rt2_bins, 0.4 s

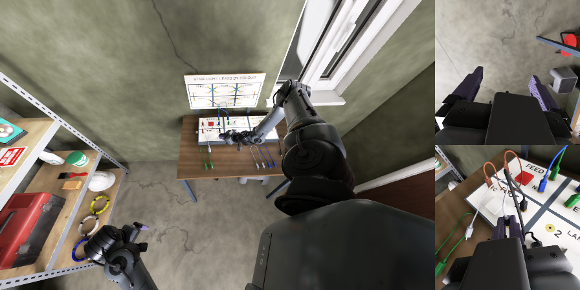R 372 -622 870, 78 -22 -59, -28 -96 0, 12. L 492 63 950, 0 0 -100, 0 -100 0, 94. Base. Head -69 57. Camera 185 -65 1669, 20 -50 -84, -93 -36 0

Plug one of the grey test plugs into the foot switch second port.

0 128 128 116 128 128 128 255 128 128 128 128 128 128 0 128 128 128 128 128
